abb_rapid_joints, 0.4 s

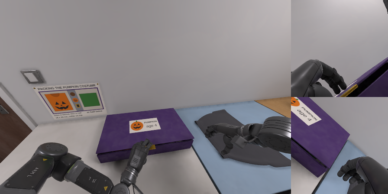R joints 46 76 -36 131 70 -71 31, 395 -280 991, 0 0 -100, 94 34 0, 68, tips 15 6 124, 21 88 125, 4 88 126, -13 89 122, -28 91 109. L joints 58 36 -114 126 -56 -85 105, 397 24 907, 80 -28 -54, -50 18 -84, 14, tips 15 -33 124, 24 -62 125, 6 -62 126, -10 -40 66, -21 -39 59. Torso joints 294. Base. Head 6 30. Camera 101 8 1407, 84 9 -53, 10 -99 -1
T_ROB_R: MoveAbsJ [45.8,76.3,-35.8,130.7,69.7,-70.9,30.5], vmax, fine, tool0;
T_ROB_R: g_MoveTo 67.6;
T_ROB_R: Set_thumb [14.9,5.5,124.2];
T_ROB_R: Set_index [20.9,88.2,125.1];
T_ROB_R: Set_middle [3.7,88.2,125.6];
T_ROB_R: Set_ring [-12.9,88.6,122.0];
T_ROB_R: Set_little [-27.6,90.9,108.6];
T_ROB_L: MoveAbsJ [58.4,35.5,-113.7,125.9,-55.7,-84.8,104.9], vmax, fine, tool0;
T_ROB_L: g_MoveTo 14.2;
T_ROB_L: Set_thumb [15.0,-32.6,124.4];
T_ROB_L: Set_index [23.8,-61.7,125.4];
T_ROB_L: Set_middle [6.1,-61.9,125.6];
T_ROB_L: Set_ring [-9.6,-39.9,66.3];
T_ROB_L: Set_little [-21.2,-39.3,59.3];
Set_torso [294.0];
Set_base [0.0,0.0,0.0];
Set_head [6.0,29.9];

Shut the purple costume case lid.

T_ROB_R: Set_thumb [15.0,5.7,124.8];
T_ROB_R: Set_index [20.8,88.4,125.1];
T_ROB_R: Set_ring [-12.8,88.0,122.0];
T_ROB_R: Set_little [-27.5,90.9,108.7];
T_ROB_L: MoveAbsJ [57.7,35.5,-114.0,125.1,-56.6,-84.5,105.7], vmax, fine, tool0;
T_ROB_L: g_MoveTo 12.3;
T_ROB_L: Set_thumb [14.2,-34.9,123.7];
T_ROB_L: Set_index [23.8,-61.6,125.4];
T_ROB_L: Set_middle [6.1,-61.8,125.6];
T_ROB_L: Set_ring [-9.7,-39.9,66.5];
T_ROB_L: Set_little [-20.7,-39.3,59.0];
Set_base [0.1,0.1,0.0];
